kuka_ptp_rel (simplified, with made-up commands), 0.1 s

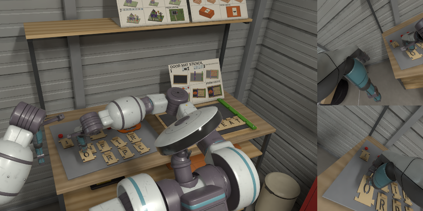R joints 135 3 -88 103 63 -95 96, 644 265 93, 0 0 -100, 100 4 0, 6, tips 21 48 153, 30 74 154, 6 75 154. L joints 29 85 60 130 90 -110 46, 455 476 303, 0 1 -100, -97 -26 0, 119, tips 21 14 152, 30 -130 154, 6 -130 154. Torso joints 282. Base. Camera -449 439 1021, 75 -40 -53, -44 -90 6

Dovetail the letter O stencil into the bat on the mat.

R: PTP_REL {A1 -0.36, A2 2.72, A3 0.19, A4 2.17, A5 -0.21, A6 0.07, A7 -0.60}
R: GRIP(0.0)
L: PTP_REL {A1 -0.06, A2 -0.07, A3 -0.06, A4 0.05, A5 -0.08, A6 0.04, A7 -0.02}
